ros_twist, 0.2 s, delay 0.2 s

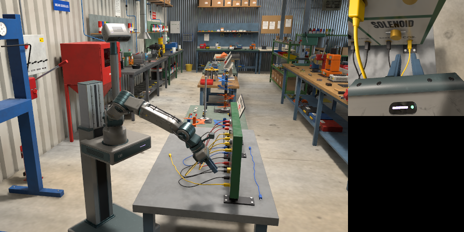R 802 -58 152, 52 31 -79, 52 -86 1, 22. Base. Camera 1415 -1191 773, -58 77 -28, 80 60 0

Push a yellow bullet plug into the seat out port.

twist: {linear: {x: -0.167, y: 0.082, z: 0.194}, angular: {x: -0.01, y: 0.02, z: 0.79}}
gripper: {position: 0.022}
cmd_vel: {linear: {x: 0.000, y: 0.000}, angular: {z: 0.00}}
